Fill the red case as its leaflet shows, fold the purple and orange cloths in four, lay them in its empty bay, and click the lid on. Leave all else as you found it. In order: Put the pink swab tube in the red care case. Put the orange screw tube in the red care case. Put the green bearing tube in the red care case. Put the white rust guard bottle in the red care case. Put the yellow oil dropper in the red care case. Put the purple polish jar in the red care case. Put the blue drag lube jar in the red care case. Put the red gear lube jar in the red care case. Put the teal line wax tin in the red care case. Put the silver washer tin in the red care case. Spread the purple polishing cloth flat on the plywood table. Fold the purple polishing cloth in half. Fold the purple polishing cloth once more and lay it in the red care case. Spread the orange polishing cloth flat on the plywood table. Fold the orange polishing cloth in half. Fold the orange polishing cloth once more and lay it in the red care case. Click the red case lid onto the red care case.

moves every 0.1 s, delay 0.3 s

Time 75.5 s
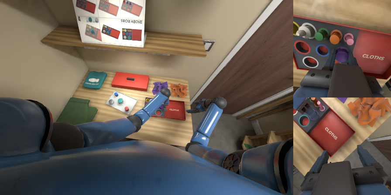C559 R584685331469591529568500573094e558651250 L527708343500600500599500486039e473639285

hold
hold
hold
hold
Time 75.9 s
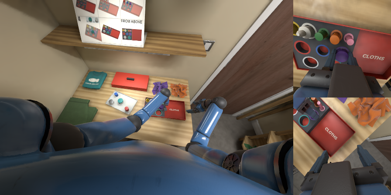C560 R584685331469591529568500573094e558651249 L528708343500600500599500486039e473639285

hold
L500493500
L499485500
L499475500
L495471501
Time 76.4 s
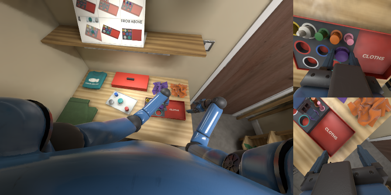C559 R584685331469591529568500573094e558651250 L528708343500600500599500486047e473639285

L481478506
L465489510
L456496513
L454499514
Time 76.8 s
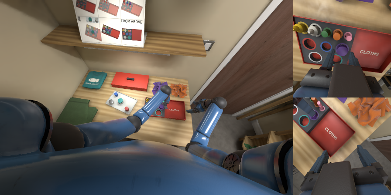C559 R584685331469591529568500573094e558651250 L526697343501600500599500486047e471641284

L454500514
L455500514
L455500514
L455500514
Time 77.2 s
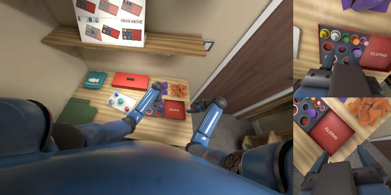C560 R584685331469591529568500573094e558651249 L507695349501600500599499486047e462644283

L455500514
L455500514
L455500514
L455500514
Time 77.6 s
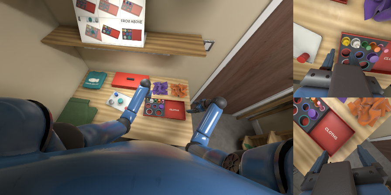C559 R584685331469591529568500573094e558651250 L487696355501600500599499486047e454645283

L455499514
L455499514
L455500514
L455500514
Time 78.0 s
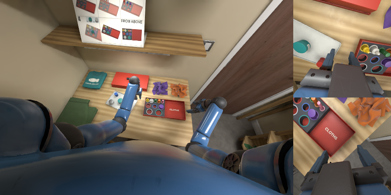C559 R584685331469591529568500573094e558651250 L467696362501600500599499486047e448645285

L457500513
L459499513
L462499511
L465499511
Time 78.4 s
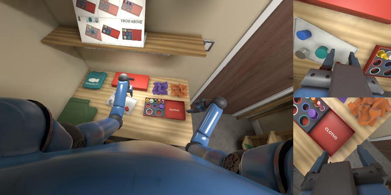C560 R584685331469591529568500573094e558651250 L447696368501600500599499486047e442644289

L468500510
L471500509
L475500507
L479500507
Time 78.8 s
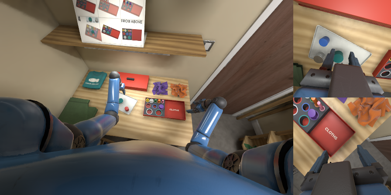C559 R584685331469591529568500573094e558651250 L431696373501600500599499486047e437641295

L482503505
L486504504
L492506503
L497507501
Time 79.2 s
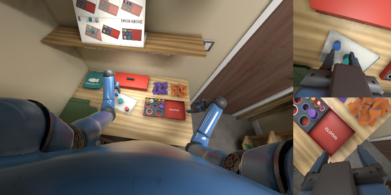C560 R584685331469591529568500573094e558651249 L421696377501600500599499486047e433638298

L499504500
hold
hold
hold
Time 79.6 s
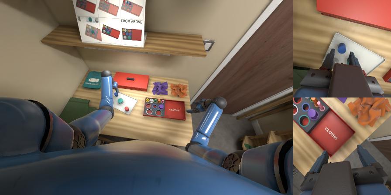C560 R584685331469591529568500573094e558651249 L417699378500600500599499486047e432638299

hold
L500505500
L500510500
L500513500
L500514500
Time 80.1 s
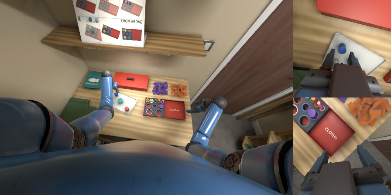C559 R584685331469591529568500573094e558651250 L417700378500600500599500486047e432638299

L500513499
L500510500
L500508500
L500506500
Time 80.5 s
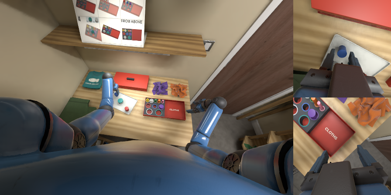C560 R584685331469591529568500573094e558651249 L417706378500600500599500486047e432637300

hold
hold
hold
L500500499500500500496
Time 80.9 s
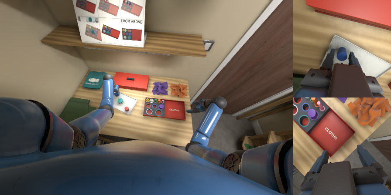C560 R584685331469591529568500573094e558651249 L417708378500600500599500486047e432637300

hold
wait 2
L500499500500500500496
hold
L500500500500500500496
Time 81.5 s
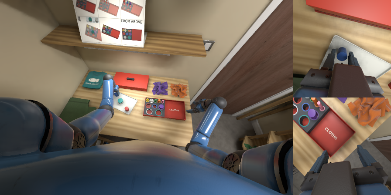C559 R584685331469591529568500573094e558651250 L417708378500600500599500486043e432637300

hold
L500500500500500500496
hold
L500499500500500500496
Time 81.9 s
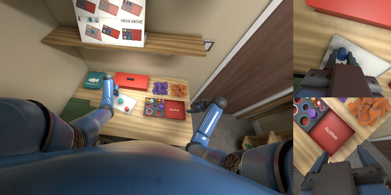C559 R584685331469591529568500573094e558651250 L417708378500600500599500486035e432637300

hold
L500500500500500500496
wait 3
L500493499
L500485499
L500477500
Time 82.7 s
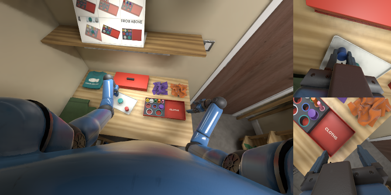C559 R584685331469591529568500573094e558651250 L417708378500600500599500486031e432637300

L502472499
L513473496
L526480491
L536489488
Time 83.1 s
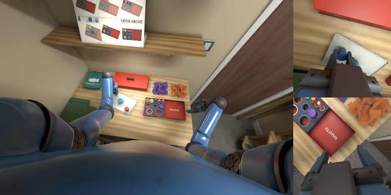C560 R584685331469591529568500573094e558651249 L418699378500600500599500486031e432638299

L541496486500500500500
L543500485
L543501485
L542500485
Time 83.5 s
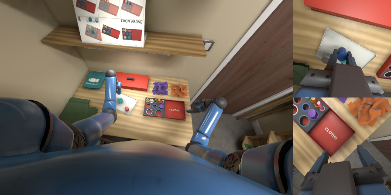C560 R584685331469591529568500573094e558651249 L432693373500600500599500486031e438642293

L542500486
L543500486
L543500485
L542500485
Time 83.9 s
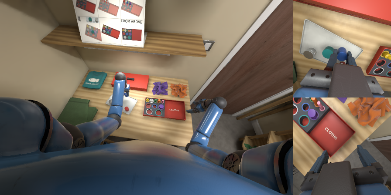C559 R584685331469591529568500573094e558651250 L451694366500600500599500486031e444645287

L542499486
L543500485
L543500485
L542499486
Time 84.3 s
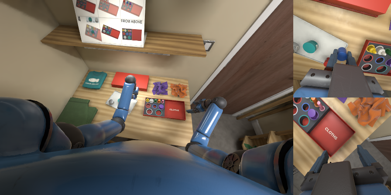C559 R584685331469591529568500573094e558651250 L469694360500600500599500486031e450646283

L542499486
L540500486
L538500487
L535500488
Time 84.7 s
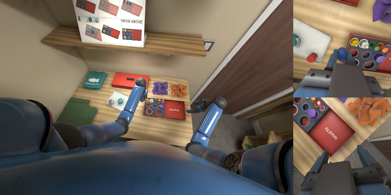C559 R584685331469591529568500573094e558651250 L488694353500600500599500486031e455646281

L532499489
L529499491
L525502492
L518507494
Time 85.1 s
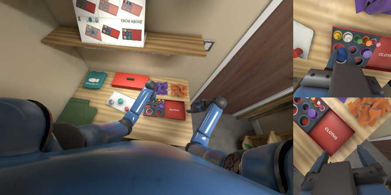C559 R584685331469591529568500573094e558651250 L504694348500600500599500486031e461645281

L511513496
L505515498
L501514499
L499511499
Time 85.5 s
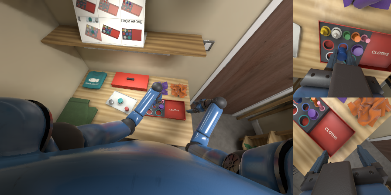C559 R584685331469591529568500573094e558651250 L512697345500600500599500486031e464644281

L500508500
L500504500
hold
hold
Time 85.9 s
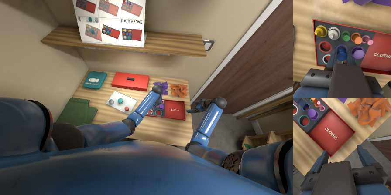C560 R584685331469591529568500573094e558651249 L512702345500600500599500486031e464644281

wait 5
L500500499
L499501499
L499502499
L500502499
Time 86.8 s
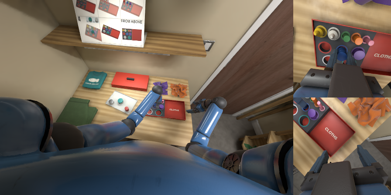C560 R584685331469591529568500573094e558651249 L512702345500600500599500486031e464644281

L500503500
L500504500
L500505500
L500505500
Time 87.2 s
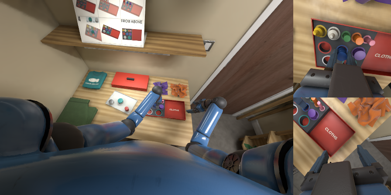C559 R584685331469591529568500573094e558651250 L512704344500600500599500486031e464644281

L500505500
L500505500
L500505499
L500504500
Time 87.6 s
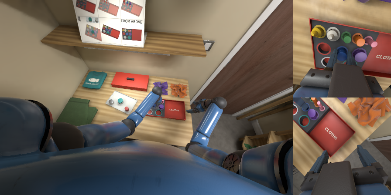C560 R584685331469591529568500573094e558651250 L512706345500600500599500486031e464644281

L500502500
L500501500
hold
hold
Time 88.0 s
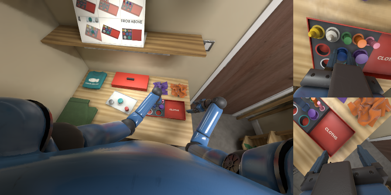C559 R584685331469591529568500573094e558651250 L512708344500600500599500486031e464644281

hold
L500499500500500500510
L500499500500500500508
hold
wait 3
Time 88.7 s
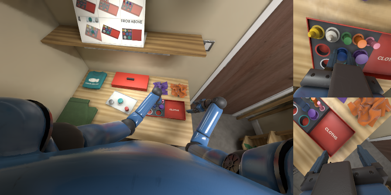C559 R584685331469591529568500573094e558651250 L512708344500600500599500486036e464644281

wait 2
L500493500
L499485500
L497477499
L492473498500500500503
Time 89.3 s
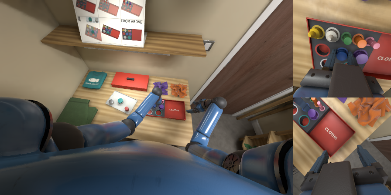C559 R584685331469591529568500573094e558651250 L512708344500600500599500486039e464644281

L477480497
L461492496500500500504
L454499495
L453500495500500500506
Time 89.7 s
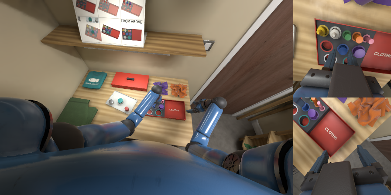C559 R584685331469591529568500573094e558651250 L510698344500600500599500486039e461646279

L452500495
L453500495
L455500495
L457500495500500501503
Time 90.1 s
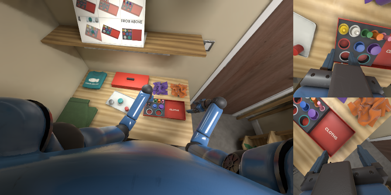C560 R584685331469591529568500573094e558651250 L490697342501600500599499486045e452650271

L460500496
L463500496
L467500496
L471500497
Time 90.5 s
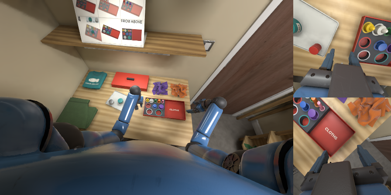C559 R584685331469591529568500573094e558651250 L470697340501600500599499486048e445651264

L475500497
L478501498500500501503
L481502498
L485503498
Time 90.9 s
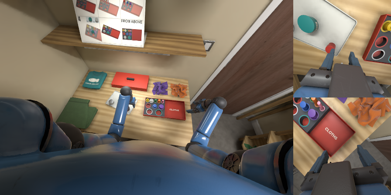C559 R584685331469591529568500573094e558651250 L456697339501600500599499486048e443652261

L490505499
L495506500
L498504499
hold
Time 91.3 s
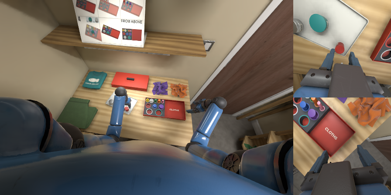C559 R584685331469591529568500573094e558651250 L449698338500600500599500486051e442652259

hold
hold
hold
hold
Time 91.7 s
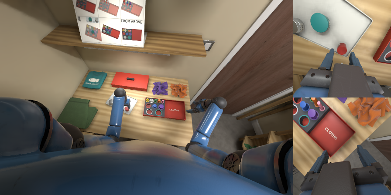C559 R584685331469591529568500573094e558651250 L448699338500600500599500486051e442652259

L500504500
L500509500
L500512500
L500512500
L500511500
L500510500
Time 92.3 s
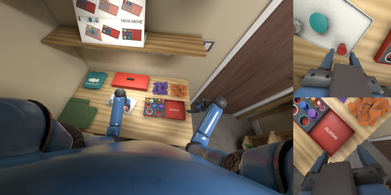C559 R584685331469591529568500573094e558651250 L448702338500600500599500486051e442652258

L500508500
L500505500
L500503500
hold
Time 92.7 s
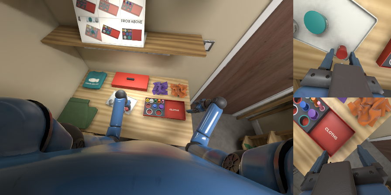C559 R584685331469591529568500573094e558651250 L448707338500600500599500486051e442652258

hold
hold
L500499500500500500496
hold
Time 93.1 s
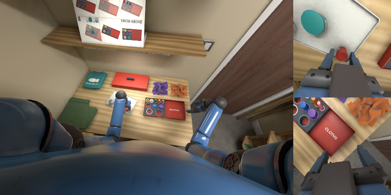C559 R584685331469591529568500573094e558651250 L448708338500600500599500486051e442652258

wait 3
L500500500500500500496
hold
L500500500500500500496
hold
